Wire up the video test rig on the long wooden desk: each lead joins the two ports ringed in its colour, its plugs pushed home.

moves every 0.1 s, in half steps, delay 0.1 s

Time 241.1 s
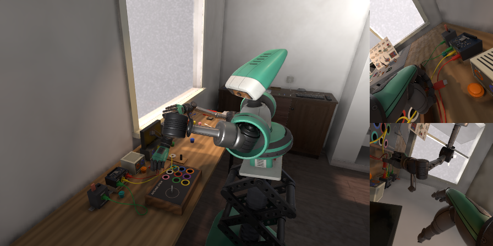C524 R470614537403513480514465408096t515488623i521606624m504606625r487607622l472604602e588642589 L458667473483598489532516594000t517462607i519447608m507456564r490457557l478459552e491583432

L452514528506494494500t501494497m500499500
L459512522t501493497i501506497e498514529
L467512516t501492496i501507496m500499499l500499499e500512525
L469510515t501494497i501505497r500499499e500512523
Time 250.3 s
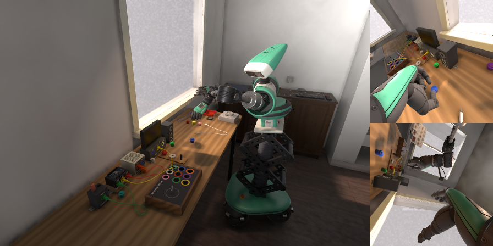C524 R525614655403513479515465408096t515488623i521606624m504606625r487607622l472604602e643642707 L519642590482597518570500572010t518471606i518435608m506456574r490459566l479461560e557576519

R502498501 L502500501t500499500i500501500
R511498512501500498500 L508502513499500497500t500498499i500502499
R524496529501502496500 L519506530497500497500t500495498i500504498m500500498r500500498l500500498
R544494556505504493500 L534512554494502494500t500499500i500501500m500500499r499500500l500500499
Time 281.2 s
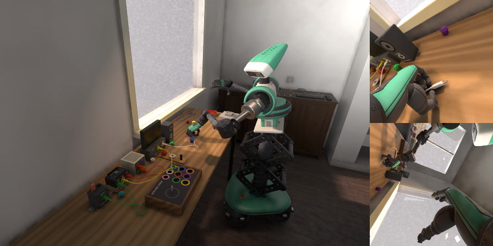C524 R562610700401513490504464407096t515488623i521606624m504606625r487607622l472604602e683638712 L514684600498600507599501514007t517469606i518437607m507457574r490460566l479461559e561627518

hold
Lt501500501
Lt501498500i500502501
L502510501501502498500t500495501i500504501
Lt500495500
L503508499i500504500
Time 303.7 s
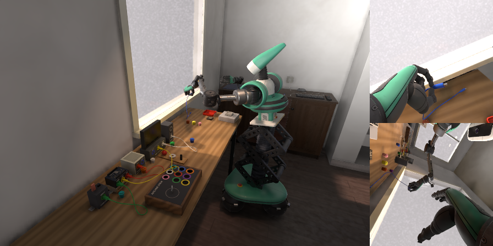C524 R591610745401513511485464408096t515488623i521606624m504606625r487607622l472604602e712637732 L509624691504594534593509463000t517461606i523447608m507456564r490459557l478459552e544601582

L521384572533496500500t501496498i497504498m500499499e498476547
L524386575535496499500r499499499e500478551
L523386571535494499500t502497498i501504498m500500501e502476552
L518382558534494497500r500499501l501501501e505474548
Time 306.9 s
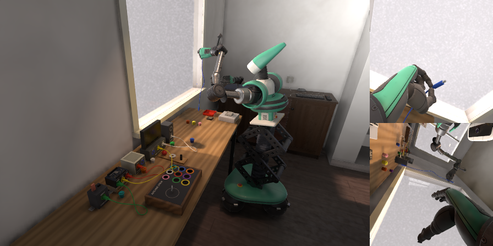C524 R591610745401513511485464408096t515488623i521606624m504606625r487607622l472604602e712637731 L535535660492536593599510504000t517462606i519447608m507456564r490457557l478459552e550585561

hold
hold
hold
hold
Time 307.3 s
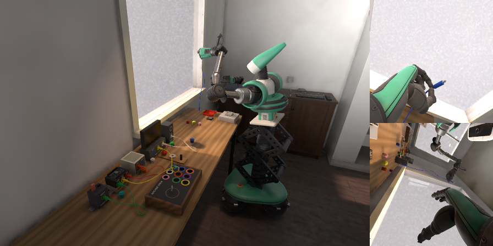C524 R591610745401513511485464408096t515488623i521606624m504606625r487607622l472604602e712637731 L535535660492536593599510504000t517462606i519447608m507456564r490457557l478459552e550585561

hold
hold
hold
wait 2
B500502502
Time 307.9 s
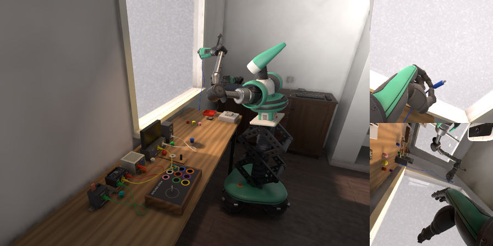C524 R591610745401513511485464408096t515488623i521606624m504606625r487607622l472604602e712637731 L535535660492536593599510504000t517462606i519447608m507456564r490457557l478459552e550585561

B500510509
B499520519
B499531529
B498540537
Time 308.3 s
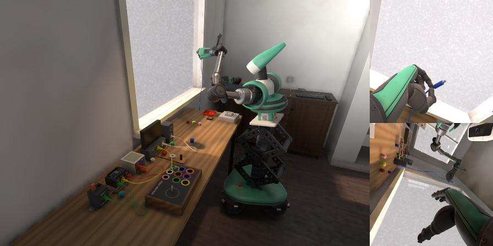C524 R581610736401513506490464407096t515488623i521606624m504606625r487607622l472604602e702637728 L530535648487536592599511509000t517462606i519447608m507456564r490457557l478459552e549585549

B498547543
B497552548
B496555552
B496557554
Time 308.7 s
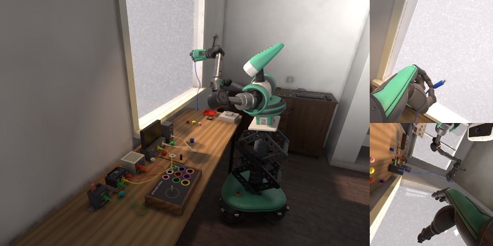C524 R553610704401513491503464407096t515488623i521606624m504606625r487607622l472604602e675637713 L515535609474536590597510523000t517462606i519447608m507456564r490457557l478459552e549585515

B497556553
B497554551
B497549546
B497542540
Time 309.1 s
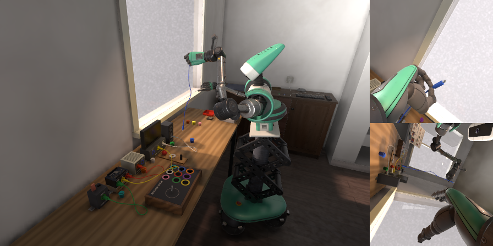C524 R529610666404513476517464408096t515488623i521606624m504606625r487607622l472604602e649637695 L506535566461536585592510538000t517462606i519447608m507456564r490457557l478459552e554585479

B498534532
B499525523
B500514513
hold
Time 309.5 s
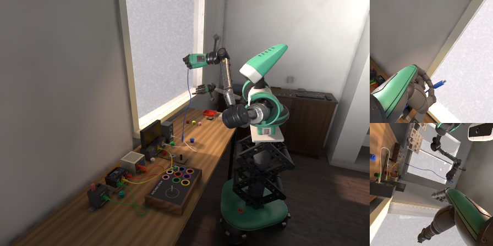C524 R521610646406513470524464410096t515488623i521606624m504606625r487607622l472604602e638637685 L505535545455536582589510544000t517462606i519447608m507456564r490457557l478459552e559585464

hold
hold
hold
hold
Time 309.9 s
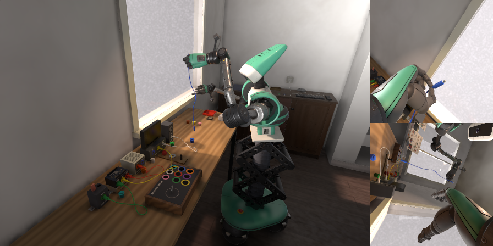C524 R521610648406513469524464410096t515488623i521606624m504606625r487607622l472604602e637637684 L505535547455536582589510545000t517462606i519447608m507456564r490457557l478459552e559585462

hold
hold
hold
hold
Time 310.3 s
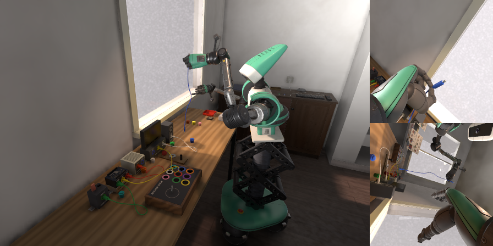C524 R521610647406513469524464410096t515488623i521606624m504606625r487607622l472604602e637637684 L505535546455536582589510545000t517462606i519447608m507456564r490457557l478459552e559585462

hold
hold
hold
hold
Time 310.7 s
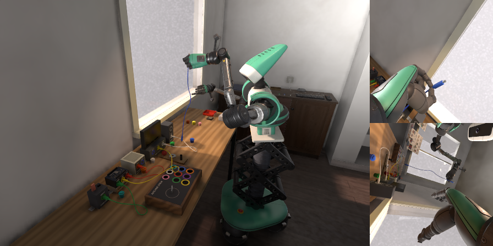C524 R521610647406513469524464410096t515488623i521606624m504606625r487607622l472604602e637637684 L505535546455536582589510545000t517462606i519447608m507456564r490457557l478459552e559585462

hold
R494500484502502496500 L506502502500502498500
R483500464504502492500 L512506504498504496500
R471500437508504488500 L524512508498506492500
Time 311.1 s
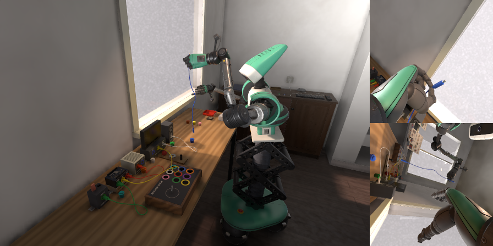C524 R520610644406515470523464409096t515488623i521606624m504606625r487607622l472604602e637636684 L506535546456537582589510544000t517462606i519447608m507456564r490457557l478459552e559585462

R462502415510506486500e458454525 L532516511498510490500
R456502403510508486500 L538520513496512488500
R454504397506508488500 L540522515496512486500
R454504395504508492500 L544522517496514484500
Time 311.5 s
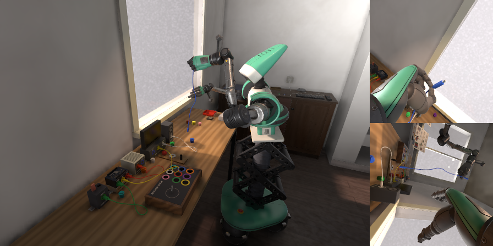C524 R510611623407528476514468406096t515488623i521606624m504606625r487607622l472604602e623627689 L515540549466542584593502536000t517462606i519447608m507456564r490457557l478459552e559585462

R454504393500506498500 L546526517494514482500t501495498m500499499r499500499
R452504393498504502500 L546534517492514480500t501494497i501506496l500499499
R452506391498504506500 L546542519490514478500t501493497
R452506391496504510500 L542548517490514478500t502492496i502507496m500500499r500499499
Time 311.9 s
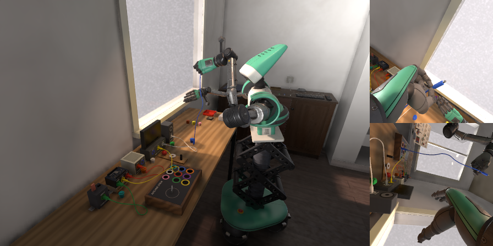C524 R500612603406528480511468406096t515488623i521606624m504606625r487607622l472604602e609626685 L524547553480549585596492528000t517462606i519447608m507455564r490458557l478458551e559585462

R454506391494502512500 L538552515488512478500t502491495i502508495
R456506393494502514500 L534552513486510478500i502509494
R458508403494502514500 L528550509488510478500t502490495e500500500
R469506427494500512500 L514548502488506482500t502491495i500509495
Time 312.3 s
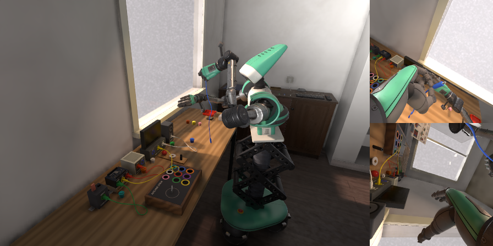C524 R489613578403517481513465407096t515488623i521606624m504606625r487607622l472604602e590638665 L533560556497560580595477520000t517461606i519447608m507455563r490457556l478458551e558586463

R481504452496500508500 L500546494488502486500
R492500476 L486546488486496490500i502508495
L476548484486492492500t501494497i501506497
R500500500 L468550483486492492500t501495498i500505497
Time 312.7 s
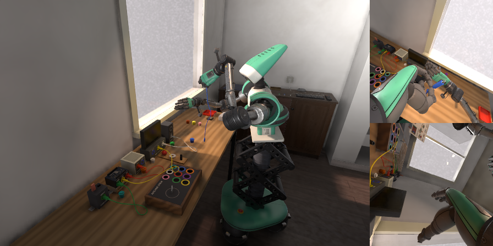C524 R487613571403513480514464408096t515488623i521606624m504606625r487607622l472604602e587641659 L531569554501566575593472524000t517461606i521447608m507455563r490457556l478458551e559587462

L466550479486490492500
L459552473486488496500m500500501
L453552471486488498500
L449552469486488498500
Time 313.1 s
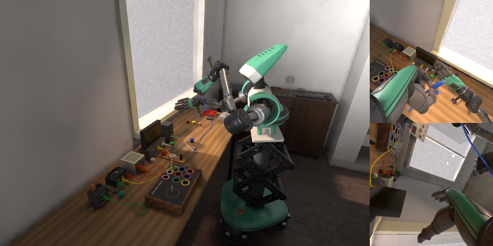C524 R487614571403513480514464408096t515488623i521606624m504606625r487607622l472604602e587641659 L521582548498575567589470535000t517462607i519447608m507455563r490457556l478458551e561591459

L447552469488486500500t501494497
L447552469488484500500
L447554467488484500500i501506496m500500499
L449562467486484498500t502492496i502507496
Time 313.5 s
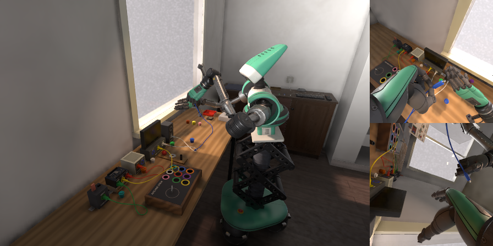C524 R487614571403513480514464408096t515488623i521606624m504606625r487607622l472604602e587641659 L509594541492580559584473547000t516462607i519447608m507455563r490457556l478458551e563595457

L451568467486484496500t502491495i502508495
L451574467486482492500i501509494e500508500
L453582465486480488500t502490494i500510493
L455584463488478488500i498509494
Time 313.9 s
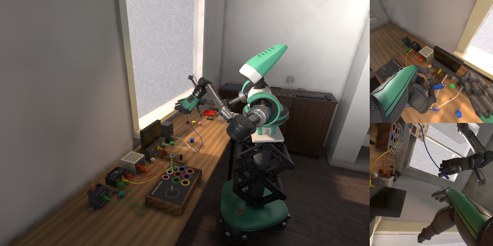C524 R487614571403513480514464408096t515488623i521606624m504606625r487607622l472604602e587641659 L500608534490586550577474559000t517461607i524448608m507455563r490457556l478458551e563597457

L457586463488478488500
L459588463488476488500
L461588463488476488500
L463588461488478490500
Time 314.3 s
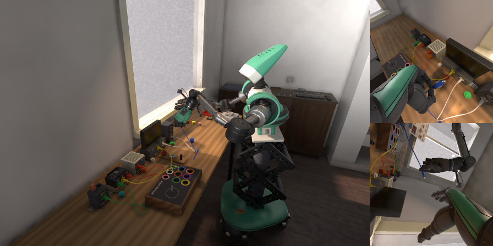C524 R487614571403513480514464408096t515488623i521606624m504606625r487607622l472604602e587641659 L489630524491591540561473575000t516461607i519448608m507455563r490457556l478458551e561602459

L467586463490480488500
L471584463492482488500
L475580464494484490500
L479572468494484490500e490512512
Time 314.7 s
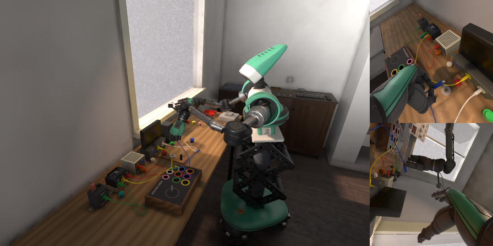C524 R487614571403513480514464408096t515488623i521606624m504606625r487607622l472604602e587641659 L483649516495594533548473584000t516461607i519448608m507455563r490457556l478458551e559607462

L481564472494484490500
L484550478494488494500
L488544482496490496500t503491495i502508495
L490534484t502494497i501505497
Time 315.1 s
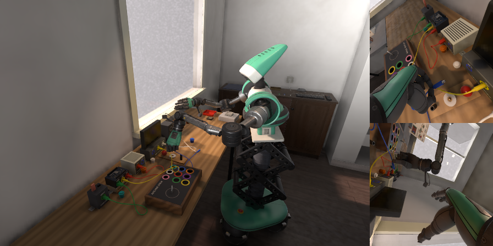C524 R487614571403513480514464408096t515488623i521606624m504606625r487607622l472604602e587641659 L479660511497596529539474588000t516461607i519448608m507455563r490457556l478458551e557609464

L492530486t502495497
L494520490498498500500
L496512494m500500501
hold
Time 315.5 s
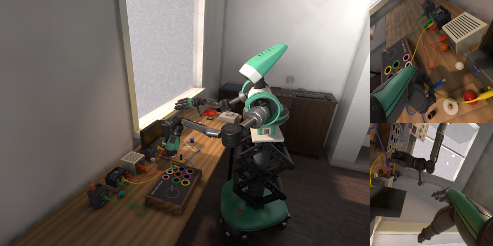C524 R487614571403513480514464408096t515488623i521606624m504606625r487607622l472604602e587641659 L478666508497596528536475590000t517462607i519448608m507455563r490457556l478458551e556611465

L500502500
hold
hold
hold
hold
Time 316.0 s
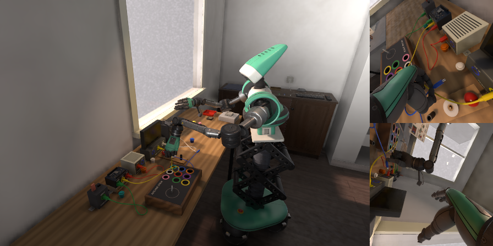C524 R487614571403513480514464408096t515488623i521606624m504606625r487607622l472604602e587641659 L477667508497596528536475590000t517462607i519448608m507455563r490457556l478458551e556611465

hold
L502498502
hold
L500498500
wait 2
L490504506502502496500
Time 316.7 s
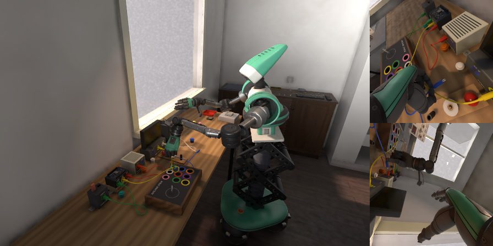C524 R487614571403513480514464408096t515488623i521606624m504606625r487607622l472604602e587641659 L478667508497596528536475590000t517462607i519448608m507455563r490457556l478458551e556611465

L478508512504506494500
L462514521504508490500
L450520527506508488500
L451522529506508490500
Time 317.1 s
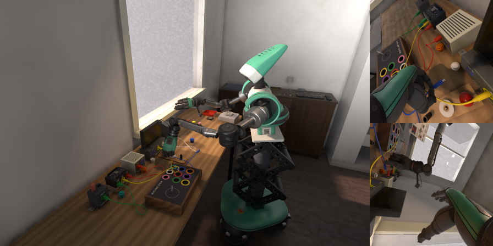C524 R487614571403513480514464408096t515488623i521606624m504606625r487607622l472604602e587641659 L473668510503595530538471588000t517462607i519448608m507455563r490457556l478458551e553612470

L456520523504506494500t501493496i501506496
L464516517500504496500t502492496i502507496
L472514515t502491495i502508495m500500499
L480510510500500502500t502492496i501507496
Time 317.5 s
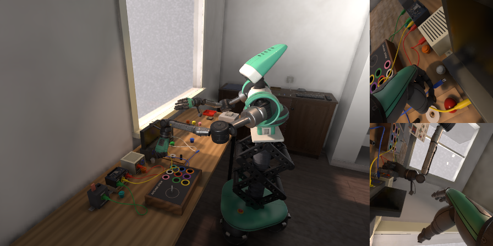C524 R487614571403513480514464408096t515488623i521606624m504606625r487607622l472604602e587641659 L464673516511594533540466585000t517462607i519447608m507455563r490457556l478458551e545614482

L488506504t501495497i498505497
hold
L498500500m500500501
L500498500
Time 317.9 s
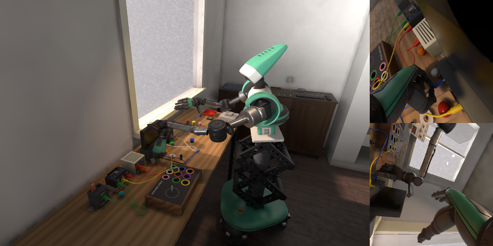C524 R487614571403513480514464408096t515488623i521606624m504606625r487607622l472604602e587641659 L461675517510594533540466585000t517462607i519448608m507455563r490457556l478458551e544615486

hold
hold
L500496502
L500494502
L500494504
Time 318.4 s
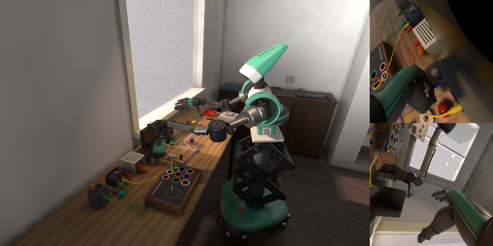C524 R487614571403513480514464408096t515488623i521606624m504606625r487607622l472604602e587641659 L461674517510594533540466585000t517462607i519448608m507455563r490457556l478458551e544615486

L498494504e496490502
L494496506
L490496504t501493497
L488494506t502492496i502507496
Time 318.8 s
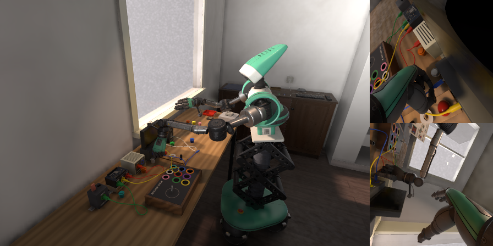C524 R487614571403513480514464408096t515488623i521606624m504606625r487607622l472604602e587641659 L460673518510594533540466585000t516462607i519447608m507455563r490457556l478458551e543614487

L490490508t502491495m500500499
L492492508t503490495i501509494
Lt503489494i500510493
hold
